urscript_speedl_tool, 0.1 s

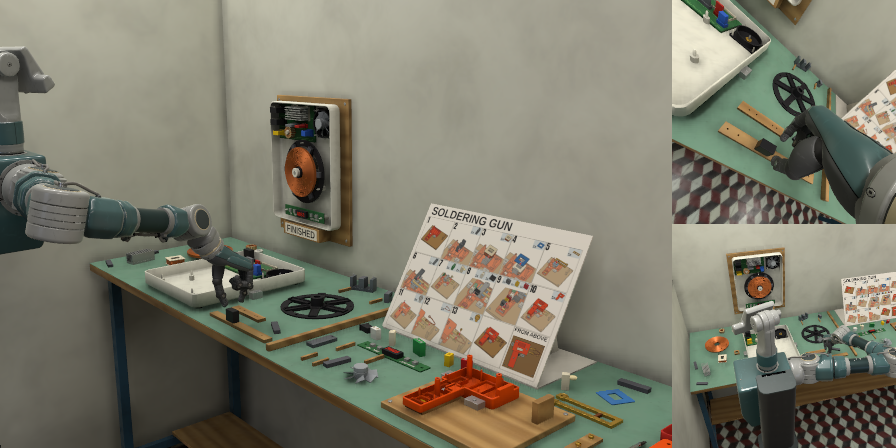R -239 540 1627, 1 100 0, 78 -1 63, 15, tips 15 26 125, 15 68 126, 7 44 74, -10 41 66, -21 39 59. Base. Camera 605, 0 22 98, 100 1 0

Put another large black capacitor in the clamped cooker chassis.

speedl(in_tool([-0.004, 0.007, -0.003, 0.00, 0.00, 0.00]), a=5)
rq_move(215)
set_thumb([0.000, 0.000, 0.000])
set_index([0.000, 0.000, 0.000])
set_middle([0.000, 0.000, 0.000])
set_ring([0.000, 0.000, 0.000])
set_little([0.000, 0.000, 0.000])
set_base([0.000, 0.000, 0.00])
